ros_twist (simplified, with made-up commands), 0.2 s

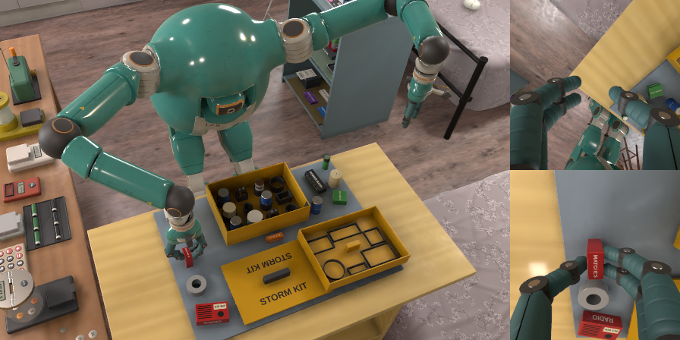R 514 -247 756, 0 0 -100, -7 100 0, 13, tips 0 -15 145, 12 16 146, -12 14 146. L 414 458 929, 0 0 -100, 64 -77 0, 32, tips 0 25 146, 12 -24 147, -12 -24 147. Base. Camera 1184 -361 1893, -59 26 -76, 37 93 3

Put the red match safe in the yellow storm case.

right_twist: {linear: {x: 0.000, y: 0.000, z: 0.004}, angular: {x: 0.00, y: 0.00, z: 0.00}}
right_gripper: {position: 0.000}
right_thumb: {thumb_x: 0.000, thumb_y: 0.000, thumb_z: 0.000}
right_index: {index_x: 0.000, index_y: 0.000, index_z: 0.000}
right_middle: {middle_x: 0.000, middle_y: 0.000, middle_z: 0.000}
left_twist: {linear: {x: 0.000, y: 0.000, z: 0.000}, angular: {x: 0.00, y: 0.00, z: 0.00}}
left_gripper: {position: 0.032}
left_thumb: {thumb_x: 0.000, thumb_y: 0.000, thumb_z: 0.000}
left_index: {index_x: 0.000, index_y: 0.000, index_z: 0.000}
left_middle: {middle_x: 0.000, middle_y: 0.000, middle_z: 0.000}
cmd_vel: {linear: {x: 0.000, y: 0.000}, angular: {z: 0.00}}
